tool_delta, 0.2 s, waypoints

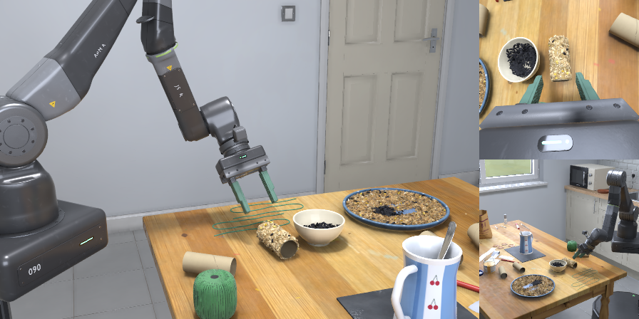R 38 444 1123, 39 79 -47, -89 19 -41, 59. Camera 534, -1 29 96, 100 2 0

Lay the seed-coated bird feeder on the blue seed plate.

R497501519499500501500
